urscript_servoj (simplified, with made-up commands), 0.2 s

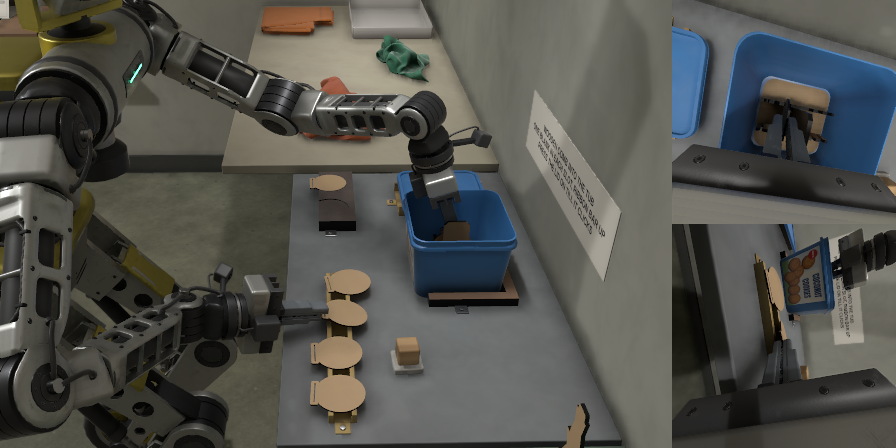R joints 4 57 -65 124 -63 -46 -168, 375 -149 31, 92 33 -22, 21 8 98, 1. L joints 60 -3 -46 57 28 -90 -140, 600 10 82, 31 -2 -95, 0 -100 2, 7. Torso joints 268. Base. Camera 382 -999 716, 2 85 -53, 100 -2 0
right: servoj([0.0737, 1.0001, -1.1348, 2.1690, -1.0957, -0.7962, -2.9353])
right: rq_move(252)
left: servoj([1.0546, -0.0571, -0.8066, 0.9967, 0.4923, -1.5725, -2.4485])
left: rq_move(238)
set_torso([0.268])
set_base([0.000, 0.000, 0.0000])

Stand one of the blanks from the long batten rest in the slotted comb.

right: rq_move(255)
left: servoj([1.0593, -0.0611, -0.8082, 0.9883, 0.4906, -1.5715, -2.4495])
left: rq_move(217)
set_base([0.000, 0.000, -0.0002])
